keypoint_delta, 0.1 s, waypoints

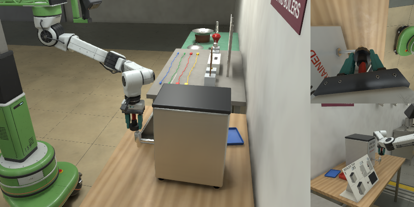R -112 659 1108, 0 100 0, -99 0 16, 44. Base. Camera 888, -1 44 90, 100 3 0

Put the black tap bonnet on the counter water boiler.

R509490515492499511510499489 B499500500
